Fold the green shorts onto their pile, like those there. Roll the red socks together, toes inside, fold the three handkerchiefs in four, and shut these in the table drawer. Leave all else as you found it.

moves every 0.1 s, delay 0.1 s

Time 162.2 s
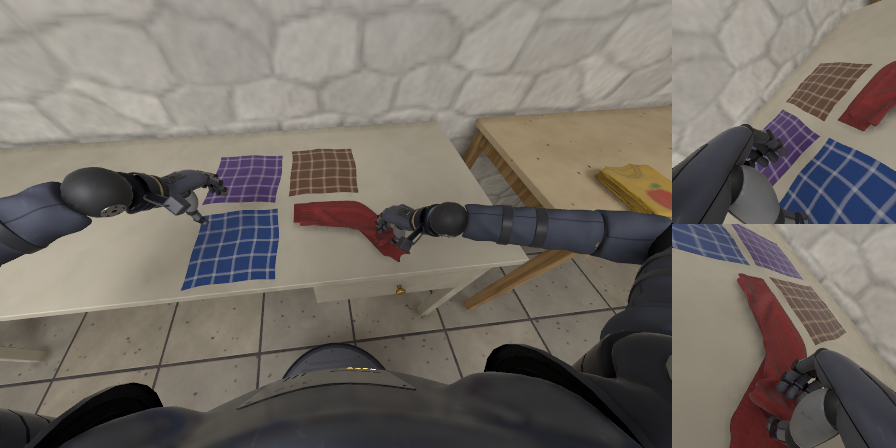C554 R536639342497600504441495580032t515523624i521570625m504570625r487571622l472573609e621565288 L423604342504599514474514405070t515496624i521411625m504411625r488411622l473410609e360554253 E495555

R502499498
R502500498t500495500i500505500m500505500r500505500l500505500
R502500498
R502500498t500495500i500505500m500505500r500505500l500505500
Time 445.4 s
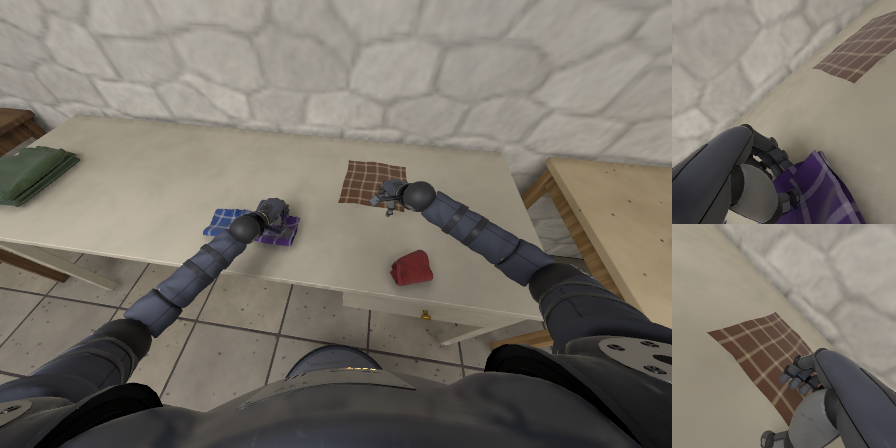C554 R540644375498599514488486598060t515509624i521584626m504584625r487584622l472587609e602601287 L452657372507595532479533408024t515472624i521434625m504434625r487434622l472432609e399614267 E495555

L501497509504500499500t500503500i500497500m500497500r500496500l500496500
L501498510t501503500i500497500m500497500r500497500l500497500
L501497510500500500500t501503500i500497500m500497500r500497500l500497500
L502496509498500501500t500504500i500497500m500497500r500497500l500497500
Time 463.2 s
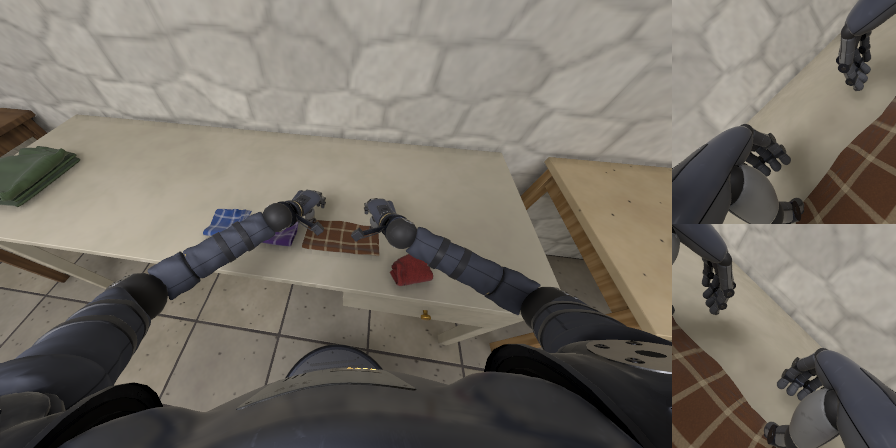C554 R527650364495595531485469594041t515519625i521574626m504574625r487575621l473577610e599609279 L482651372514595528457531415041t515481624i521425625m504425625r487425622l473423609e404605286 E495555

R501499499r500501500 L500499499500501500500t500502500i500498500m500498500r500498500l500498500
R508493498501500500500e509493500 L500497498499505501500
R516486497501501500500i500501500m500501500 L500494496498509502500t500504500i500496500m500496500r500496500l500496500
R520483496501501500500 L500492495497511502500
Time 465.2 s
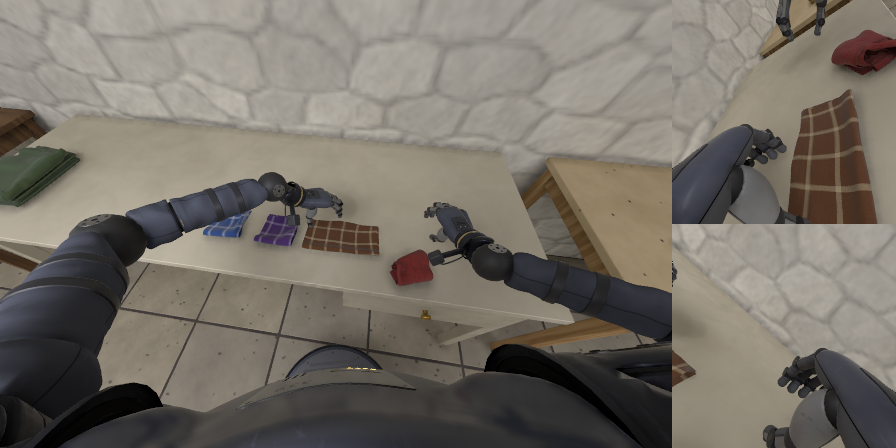C554 R570633344496589545492455589049t515515625i521578626m504579626r487579621l472581610e632570254 L491645360510599504406511468084t515502624i522404625m504404625r487404622l473406607e404581303 E495555

R519499484502501500500 L512503492500512502500t500504500i499496500m500496500r500496500l499494497
R511500490 L512504492499512502500
R504500497501500500500 L511504493499511503500t500503500i500497500m500496500r500496500l500495498
L512504494499511503500t500503500i500497500
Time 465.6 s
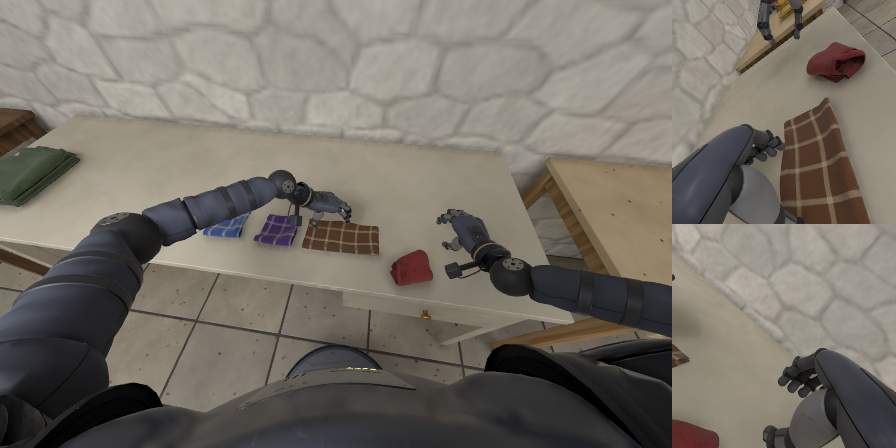C554 R575633339496588547492453588049t515515625i521579626m504579626r487579621l472582610e634560253 L496647357507600502401507485093t515507624i521399625m503400625r487399622l473402606e409583305 E495555

L512504494499512502500t501503499i500497499m501496500r500496500l499495497
L511505494499512502500t501503499i500498499
L510508495500511502500t500504499i500497499m500496500r500496500l500497498
L510517496500510502500
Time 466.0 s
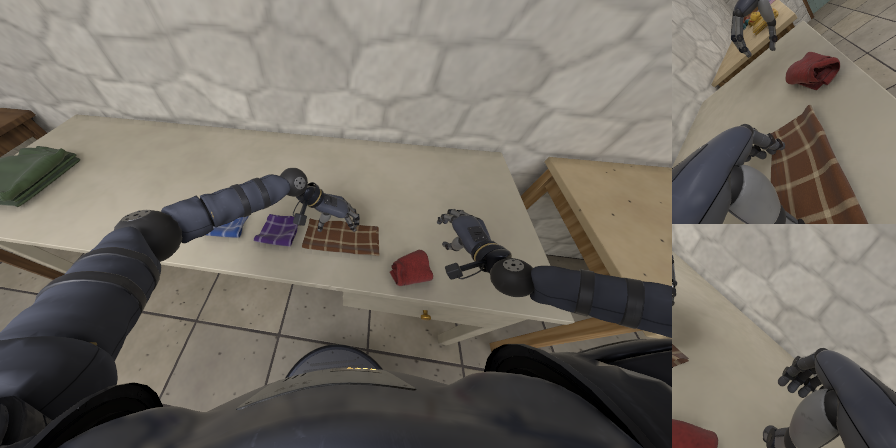C554 R575633339496588547492453588049t515515625i521579626m504579626r487579621l472582610e634561253 L500649354504600500400504502097t515511623i521399626m504395625r487395622l472397603e417584307 E495555

L508525496500508502500
L505521498500505502500e514506500
L501512500e507502501
L499507500e503502499
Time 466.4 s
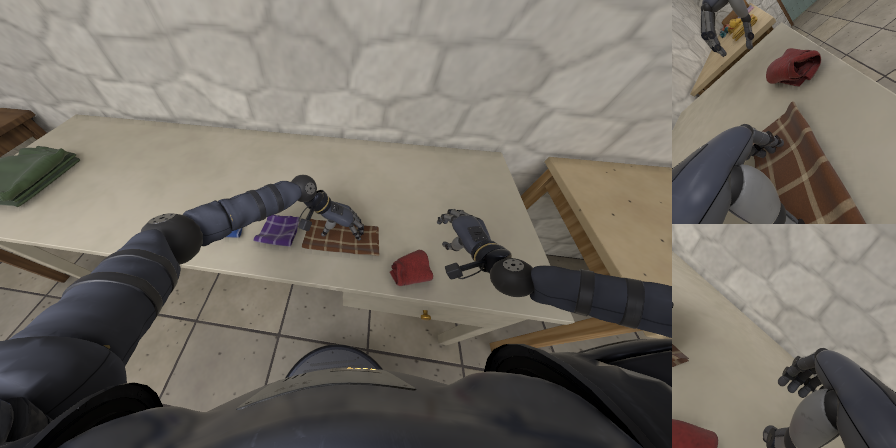C554 R575633339496588547492453588049t515515625i521579626m504579626r487579621l472582610e634560253 L503658353501600500401502511097t515513623i521394624m504394625r487393622l472396602e423587308 E495555

L499506500500499500500e501503498
L500504499500496500500e497501498
L500502498500493500500
L499502497500491500500
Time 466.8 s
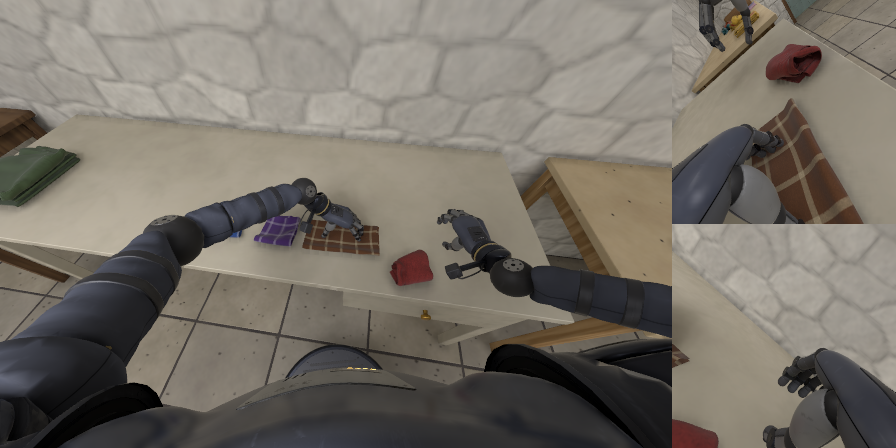C554 R575633339496588547492453588049t515515625i521579626m504579626r487579621l472582610e634561253 L503659353502600500400502505097t514513623i521394624m504394625r487393622l472396602e422588307 E495555

L499502497500489500500t501499500
L499502496500488500500
L499502496500488500500
L499502496500487500500t502499501
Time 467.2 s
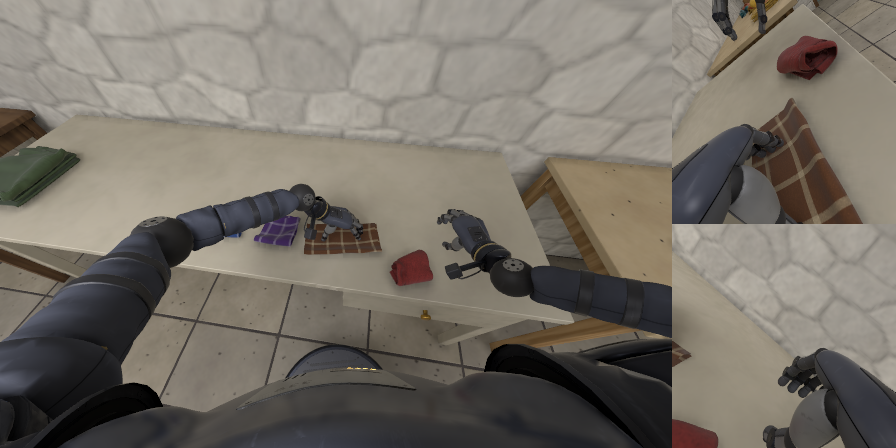C554 R575633339496588547492453588049t515515625i521579626m504579626r487579621l472582610e634561253 L503659352502600501401502489097t514513622i521394624m504393625r487393622l472396602e418588306 E495555

L499502496500485501500
L499502495499485501500
L498502495499485500500m500502500e491495499
L498502495500484500500t502499500e492496499
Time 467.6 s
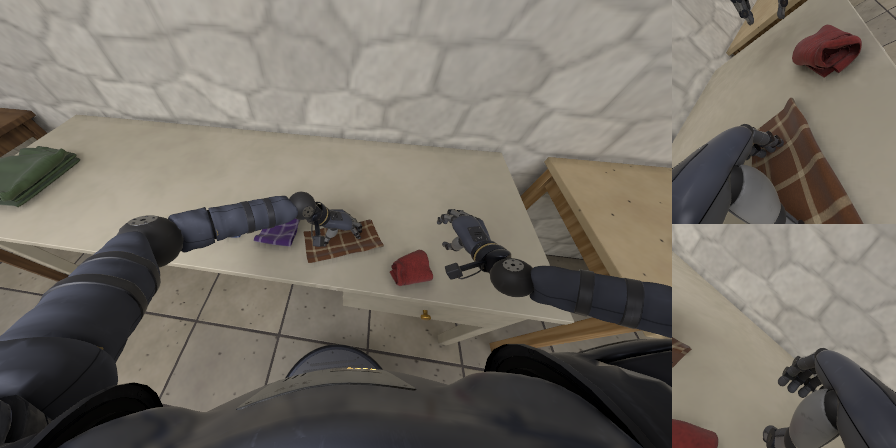C554 R575633339496588547492453588049t515515625i521579626m504579626r487579621l472582610e634561253 L502659350502600501405502468097t515512623i521394624m504393625r487393622l472396602e414586306 E495555

L498502495500483500500
L498502495500483500500
L499502495500482500500m499501501
L499502495500482500500
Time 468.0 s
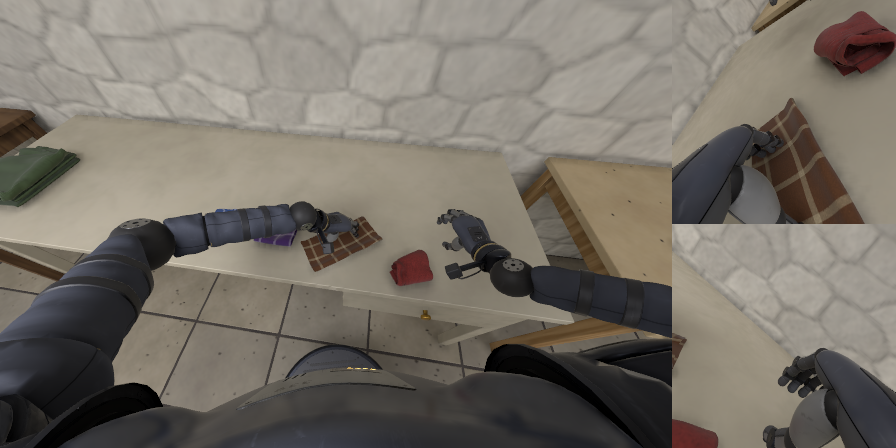C554 R575633339496588547492453588049t515515625i521579626m504579626r487579621l472582610e634561253 L502659348501600501416502445097t516512623i521394624m504393625r487393622l472396602e411588303 E495555

L498502495500482500500
L497502497499482500500t501499500
L497502499499482500500m500502501
L498502500500483500500t501498500
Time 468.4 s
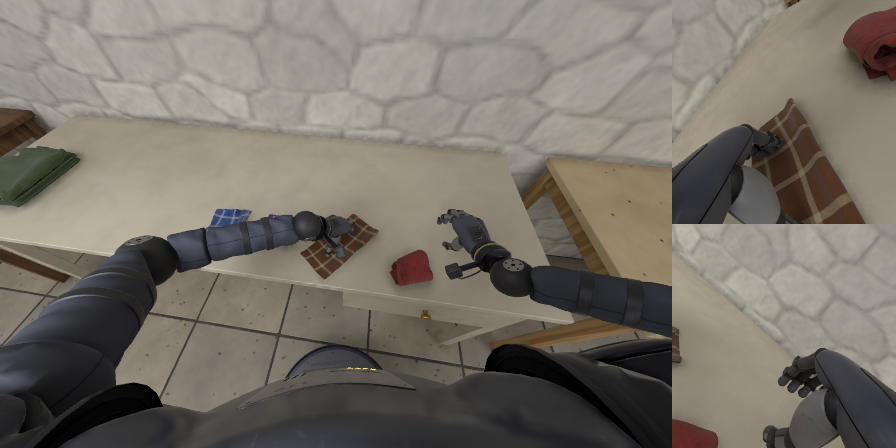C554 R575633339496588547492453588049t515515625i521579626m504579626r487579621l472582610e634561253 L502659347502600501433502426097t516511623i521394624m504393625r487393622l472396602e411595299 E495555

L497502500500483500500t500498500
L497502500500483501500t500497500m499503500e506510495
L497502500500484501500t500498501
L498502501500485500500t501498501
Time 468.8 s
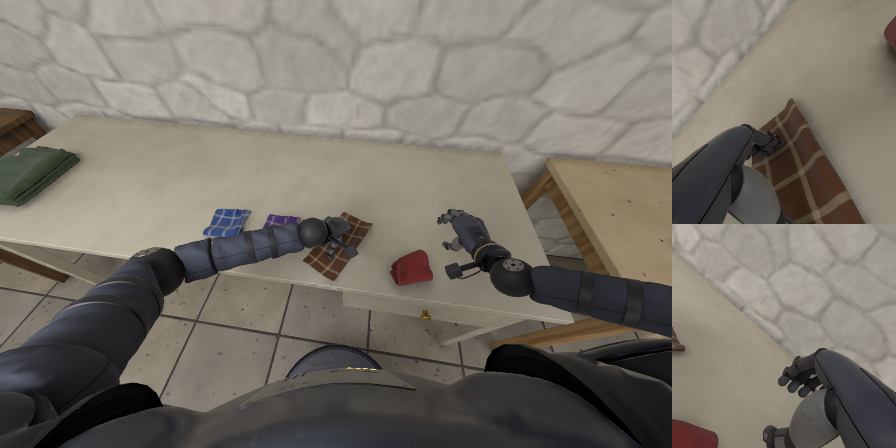C554 R575633339496588547492453588049t515515625i521579626m504579626r487579621l472582610e634561253 L501659347501600502453502412097t515509623i521394624m504395625r487393622l472396602e413600296 E495555

L497502501499485500500m500501500
L497502500499486500500
L497502500500487500500t502499500
L497502500500487501500m499500500
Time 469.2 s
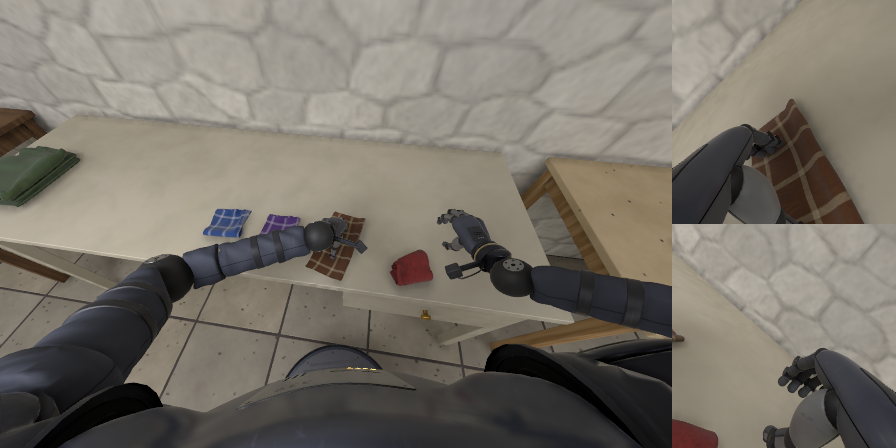C554 R575633339496588547492453588049t515515625i521579626m504579626r487579621l472582610e634561253 L500659348501600502471502404097t515508623i521394624m504395625r487393622l472396602e416603294 E495555

L497502500500488501500m500499500
L497502500500490500500
L498502500500491500500
L498502500500494500500
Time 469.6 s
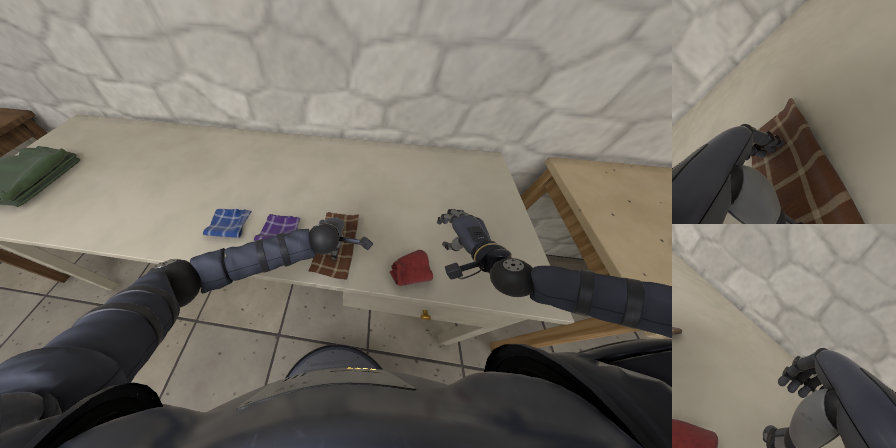C554 R575633339496588547492453588049t515515625i521579626m504579626r487579621l472582610e634561253 L499659348500600502486502401097t515508623i521394624m504393625r487393622l472396602e419606293 E495555

hold
hold
hold
Lm499501501
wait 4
L499493498501500500500t501498501i500501501m500503500r501502500l500501501e497496503
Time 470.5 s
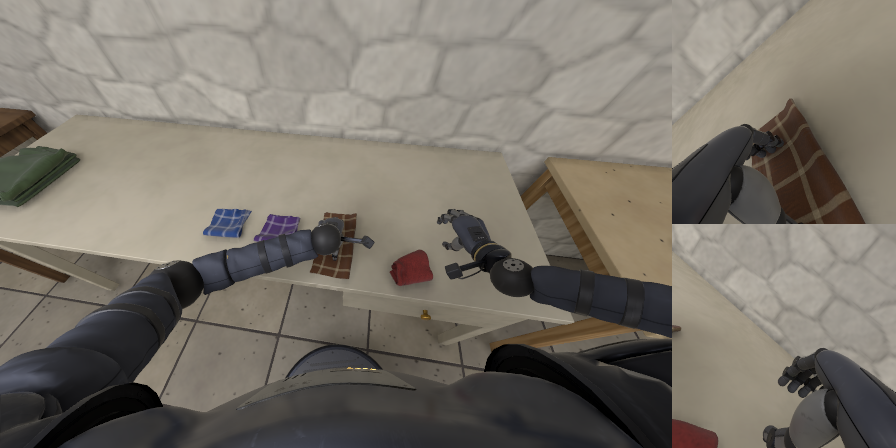C554 R575633339496588547492453588049t515515625i521579626m504579626r487579621l472582610e634561253 L499659348500600502488502401097t516509623i521394624m504393626r487393622l472396602e419606293 E495555

L499485495503500500500t500495502i500504502m500507500r501504500l500502501
L498483489505500499500t499498501m500505499r500504500l500503502
L497488483507500499500t499499501i500505501
L497493479508501499500t499497501i500501500m500499500r500503500l500503502
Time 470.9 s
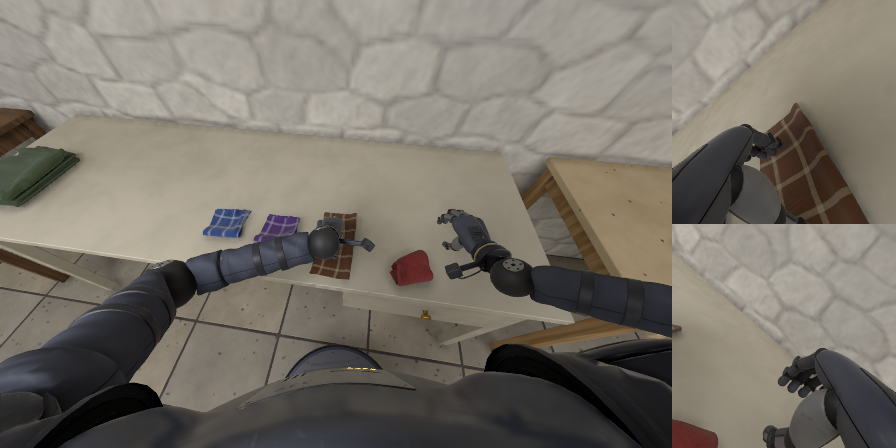C554 R575633339496588547492453588049t515515625i521579626m504579626r487579621l472582610e634561253 L498653343501600509488510401091t516506624i521400626m504400625r487397622l472398604e416606291 E495555

L496496478507501499500t500491501i500501500m500500501r500505500l500504502
L497498478506501499500t500498499i500498498m500504500r500504500
L496498478505501499500t500500499r500504500l500503501e490504490
L497499477505501499500m500504500l500501501e491503490
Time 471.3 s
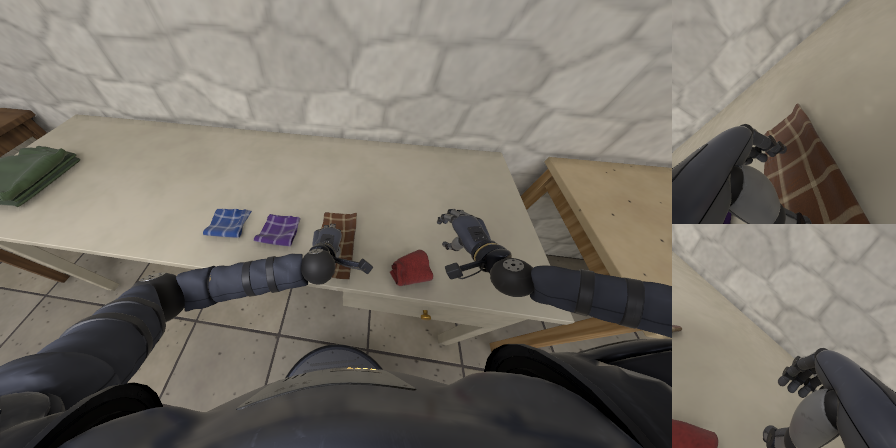C554 R575633339496588547492453588049t515515625i521579626m504579626r487579621l472582610e634561253 L496652334503598519486519403083t516501624i521405627m504402625r488402622l472403606e411608286 E495555

L496499477506501500500t499497500i500500498m500505500r500504500e492505489
L496500477506501500500t500497500i500496499m500501500r500501500l500501501e493506487
L496502478505501499500t500492501i500496499m500501500r500501500l500502501e493506486
L497506479505500499500t500496500i500502499m500505500r500504500l500503501e494507486
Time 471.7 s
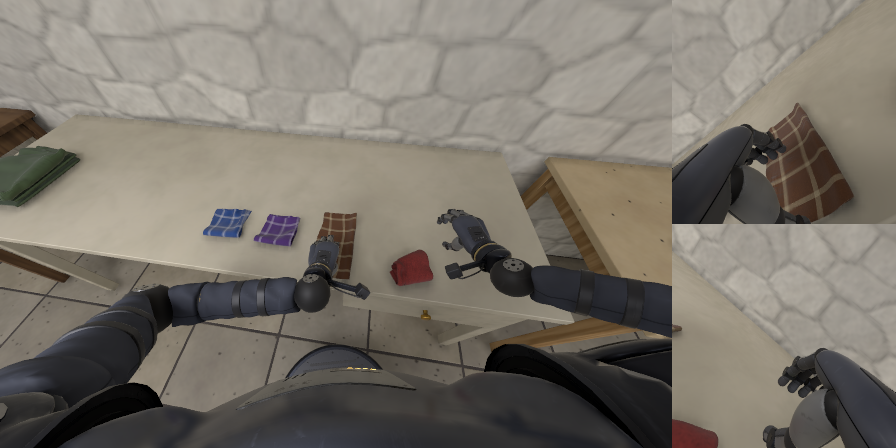C554 R575633339496588547492453588049t515515625i521579626m504579626r487579621l472582610e634561253 L495652325505596528485528405080t515498625i521401626m504405625r488405622l472404607e407611281 E495555

L497511480505500500500t500496500i500509499m500505500l500504502e496508486
L497514483504500500500i500508499m500505500r500504500l500505502e496507487
L497515486503500499500t499500500i501497500m500501500r500504500l500502501
L499513491t500494500i500498500m500503500l500502501
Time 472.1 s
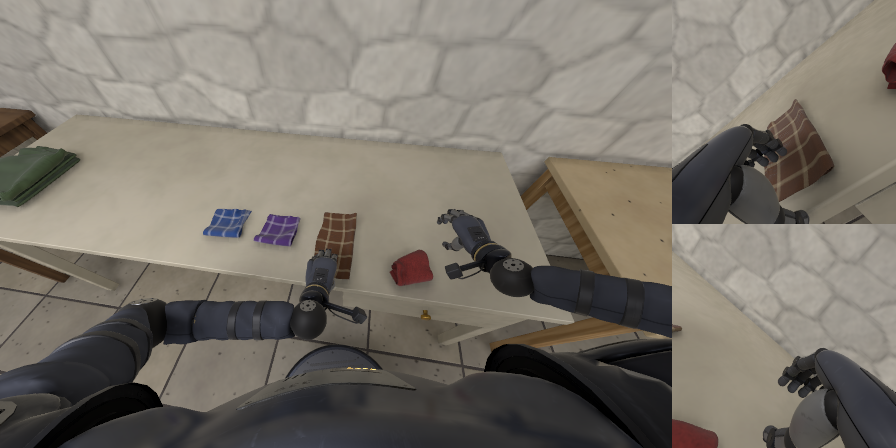C554 R575633339496588547492453588049t515515625i521579626m504579626r487579621l472582610e634561253 L493656318505594533485533407069t515494625i521410626m504411625r488410622l472409609e406613276 E495555

L499510497t500498500i500503500m500503500
L500508500i500503500r500502500l500501500
L500507500i500503500
L500507500i500503500
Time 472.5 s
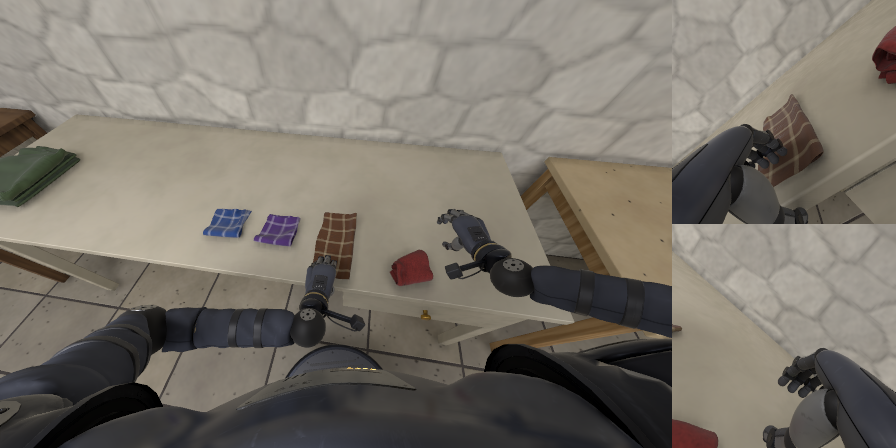C554 R575633339496588547492453588049t515515625i521579626m504579626r487579621l472582610e634561253 L493661316505594534486534407065t515492625i521410626m504414625r488413622l472411609e406615273 E495555

L500507500t500498500m500503500r500503500l500502500
L500504498501500500500i500503500
L500502497502500500500t500497500i500503500m500505500r500504500l500504500
L499502496502500500500t500497500i500503500
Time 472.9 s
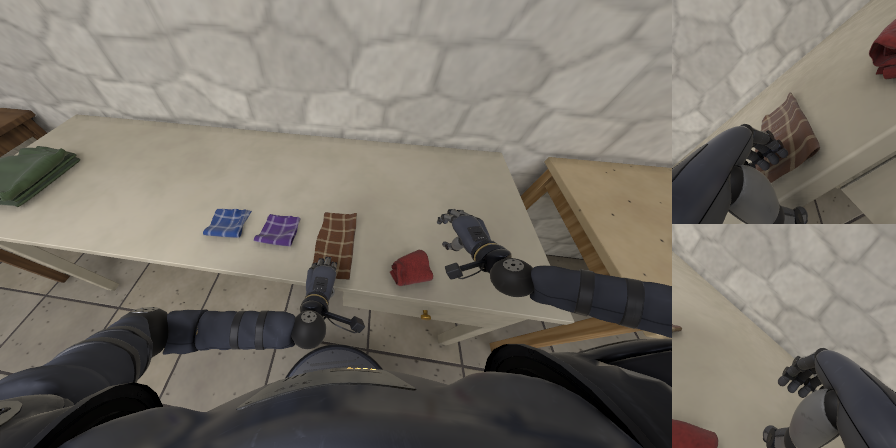C554 R575633339496588547492453588049t515515625i521579626m504579626r487579621l472582610e634561253 L493662316505593536486536408061t515490625i521414626m504415625r488416622l472414609e406615272 E495555

L499502496503500500500t500496500i500504500m500505500r500504500l500504500
L499501496503500499500i500504500m500505500
L499501496503500499500t500496500i500504500m500505500r500504500l500504500
L499501496503500500500t500496500i500504500m500505500
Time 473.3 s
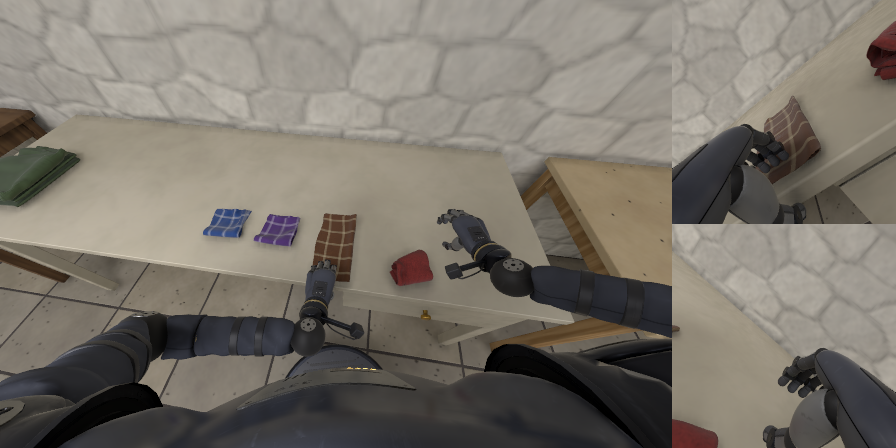C554 R575633339496588547492453588049t515515625i521579626m504579626r487579621l472582610e634561253 L493662315507591540486541410053t515486625i521419626m504418625r488421622l472419609e406616271 E495555

L499501497503500500500t500496500i500505500m500505500r500504500l500504500
L499501497504500499500t500496500i500505500m500505500e499500499
L499501497504500499500t500496500i500506500m500505500r500505500l500504500
L499501496505500499500t500496500i500505500m500506500
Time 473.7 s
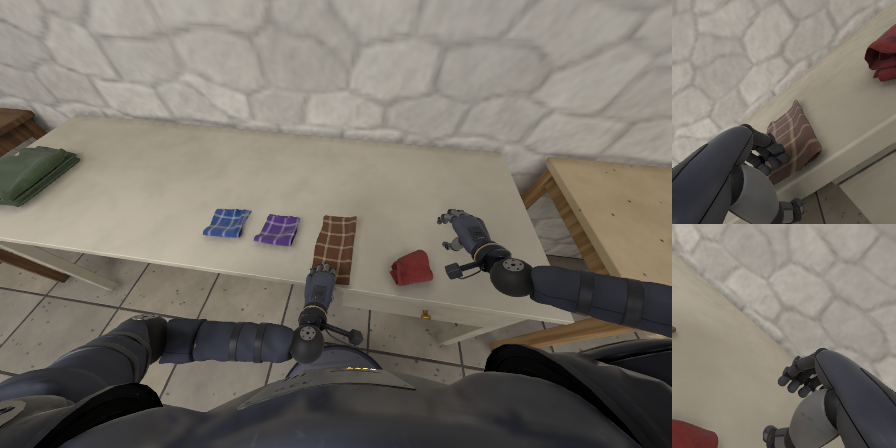C554 R575633339496588547492453588049t515515625i521579626m504579626r487579621l472582610e634561253 L493662314507589545486545412045t515482625i521423626m504422626r488424622l472423609e406616270 E495555

L499501496505500499500t500496500i500506500m500506500r500504500l500504500
L499501496505500500500t500496500m500506500
L499502497505500500500t500497499i500503499m500502499r500505500l500505500
L499502497506500499500t500492498i500506499m500503499r500506500l500506500
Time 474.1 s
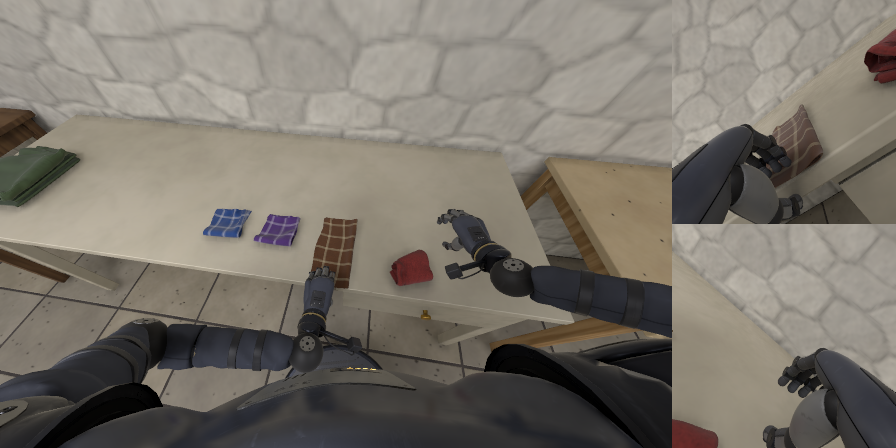C554 R575633339496588547492453588049t515515625i521579626m504579626r487579621l472582610e634561253 L492662312508585553487553416034t515476624i521429626m504427626r488430622l472428609e406617268 E495555

L500501496506500499500t500496500i500506500m500506500
L500501496507500499500m500505500
L499501496507500499500t500499501i500506500m500505500r500502500l500503500
L499501496508500499500t500497500m500506499
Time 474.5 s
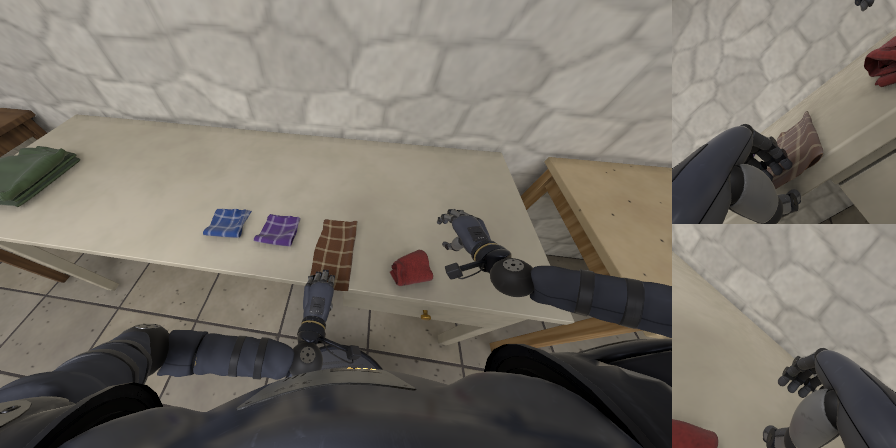C554 R575633339496588547492453588049t515515625i521579626m504579626r487579621l472582610e634561253 L492662311510579561488562422025t515472624i521433626m504432626r488435622l472433609e406619265 E495555

L499501497509500499500t500497499i500505499m500502499r500505500l500505500
L500502496510500498500t500497500i500505499m500503500r500503500l501503500e505503498
L500501496510500498500t500499500m500501500r500504500l501504500
L500498499501500500500t500495499i500505499
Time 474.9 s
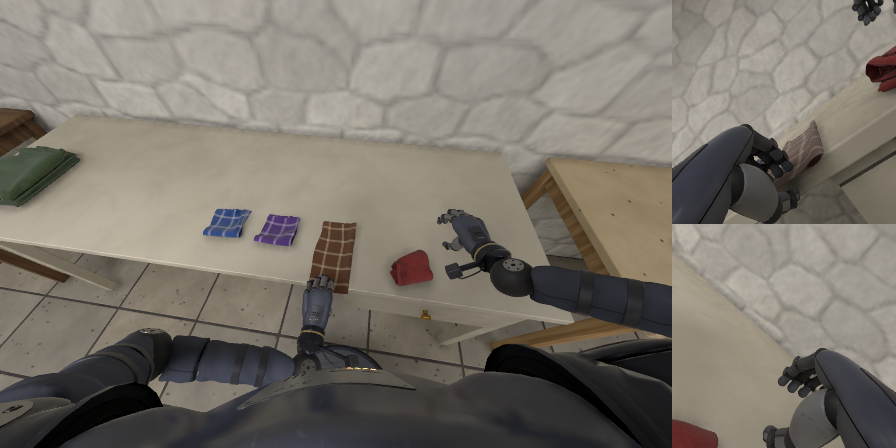C554 R575633339496588547492453588049t515515625i521579626m504579626r487579621l472582610e634561253 L492662310511569572490573432018t516469624i521437626m504436625r488439622l473438609e408620264 E495555

L500495500492500501500t499496500i500506500m500505500r500506500l500505500
L500495501496500501500r500506499l500505500
L500497500504500500500t500498501i500505500m500505500r500506499l500505500
Lt500497500i500506500m500505500r500506500l500505500
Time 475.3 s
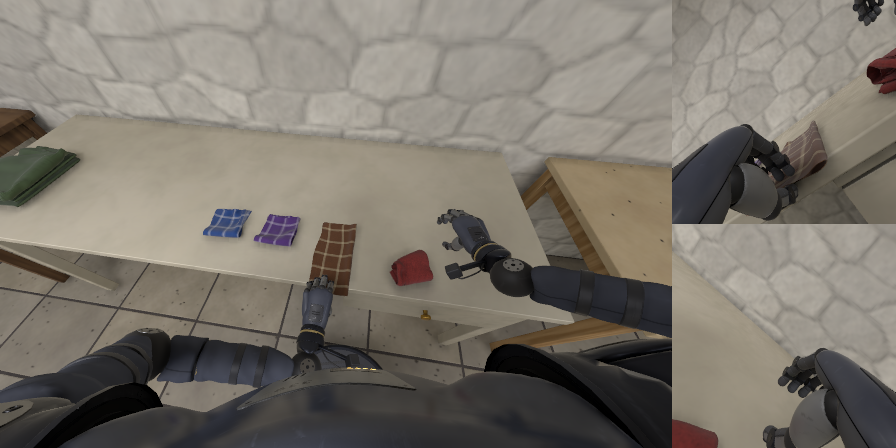C554 R575633339496588547492453588049t515515625i521579626m504579626r487579621l472582610e634561253 L492661310511571570489570430008t515465624i521443626m504441625r488446621l473444609e407620264 E495555

Lt500496500i500506500m500505500l500505500
Lt500495500i500506499m500505500r500505500l500505500
L500499500t500495500i500508498m500505500l500504500
L500496501498500500500t500494500m500505500
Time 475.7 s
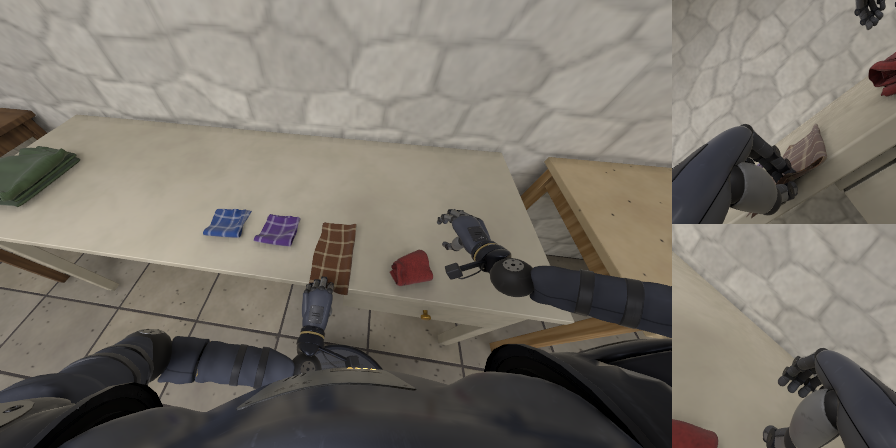C554 R575633339496588547492453588049t515515625i521579626m504579626r487579621l472582610e634561253 L492660310511570571489571431001t515462625i521447626m504446626r488451622l472450610e407620264 E495555

L500491502495500500500t500492499i500503499m500506499
L500487503494500501500t500495498i500503499m500502499r500501500
L500486504494500501500t501490497i499506498m501502499
L501485506494500501500t501487495i499509497m501503498e496495509
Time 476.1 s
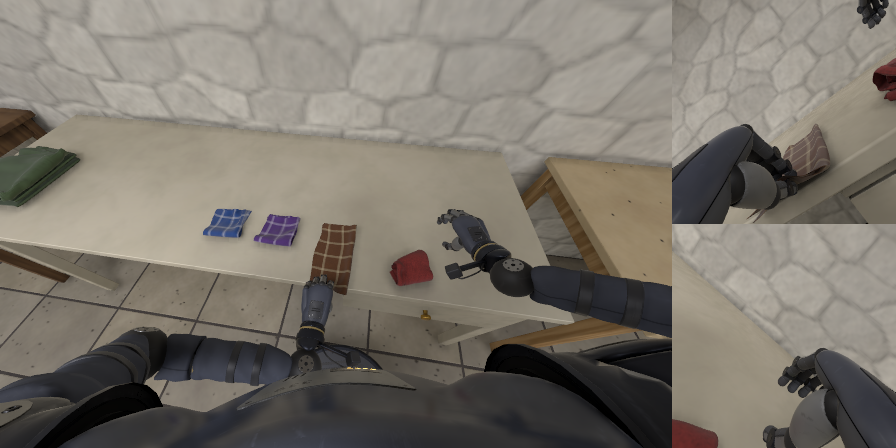C554 R575633339496588547492453588049t515515625i521579626m504579626r487579621l472582610e634561253 L492656311510576565488565425000t515461625i522448626m504449625r488453622l472451609e405618265 E495555

L501484507495500501500t502484495i499510497e498494511
L501484508495500501500
L501486508496500500500
L501491506498500500500
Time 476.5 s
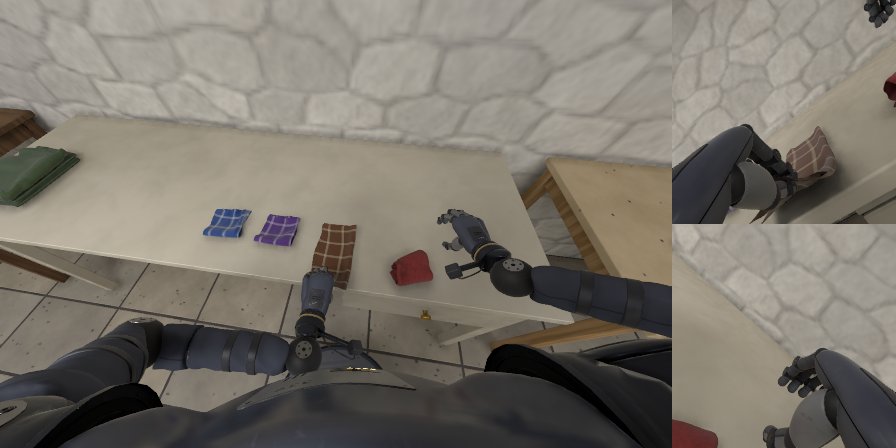C554 R575633339496588547492453588049t515515625i521579626m504579626r487579621l472582610e634561253 L493650314509580559488559420000t515460625i522449626m504449625r488453622l472451609e404616269 E495555

hold
hold
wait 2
L501494506496500500500
L502487512493500501500
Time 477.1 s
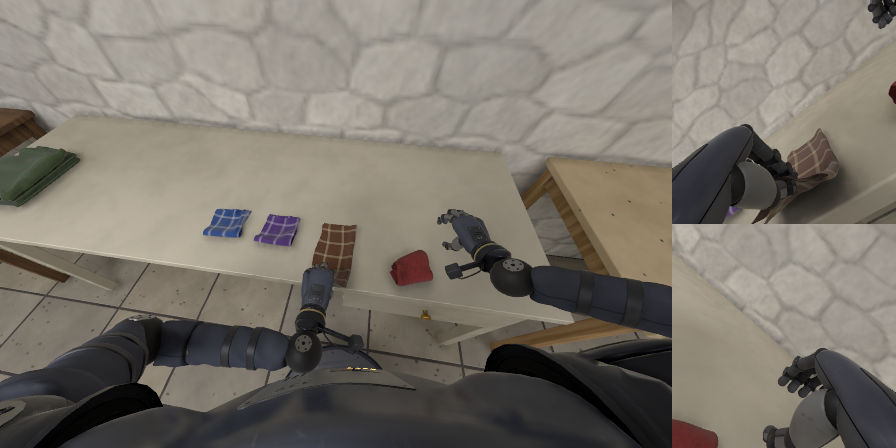C554 R575633339496588547492453588049t515515625i521579626m504579626r487579621l472582610e634561253 L493649315509581558487558420000t515460625i522449626m504449625r488453622l472451609e404616270 E495555

L502485515491500502500
L502486515491500502500
L503487516491501501500e503491518
L503489517490500501500
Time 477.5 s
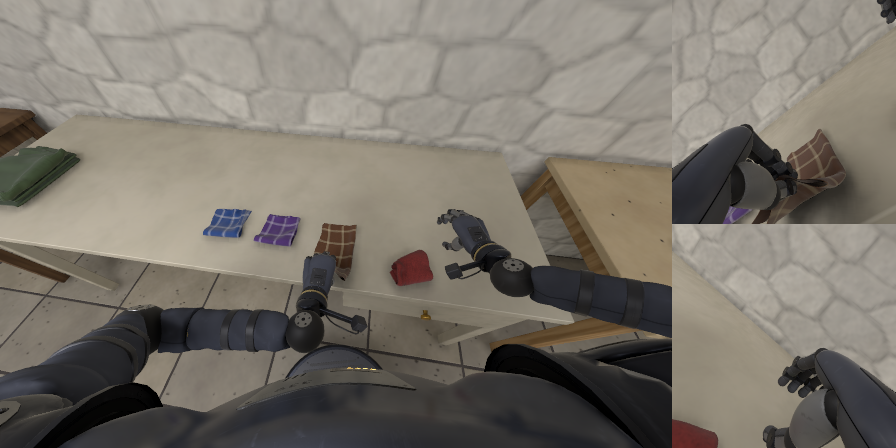C554 R575633339496588547492453588049t515515625i521579626m504579626r487579621l472582610e634561253 L494643321507588547486547413000t515460625i522449626m504449625r488453622l472451609e405613277 E495555

L502491518489500502500
L503492519487501502500
L503493519486501502500
L503494519486500502500
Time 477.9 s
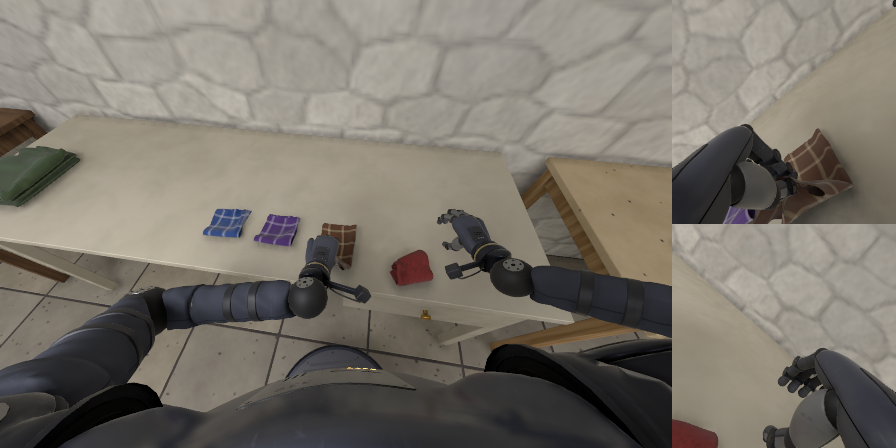C554 R575633339496588547492453588049t515515625i521579626m504579626r487579621l472582610e634561253 L495639328505595530484530406000t515460625i522449626m504449625r488453622l472451609e408609284 E495555

L503495520486500502500
L504496520487500502500e510487520
L504499520488501502500
L503501520488501502500
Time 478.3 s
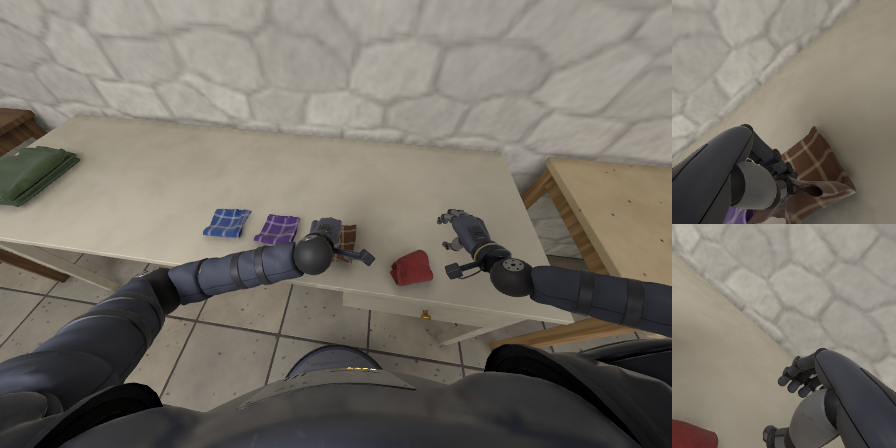C554 R575633339496588547492453588049t515515625i521579626m504579626r487579621l472582610e634561253 L497638336502599510483510402000t515460625i522449626m504449625r488453622l472451609e413604292 E495555

L503502520489500502500
L503504520489500502500
L503506519489500502500
L504506519490500501500
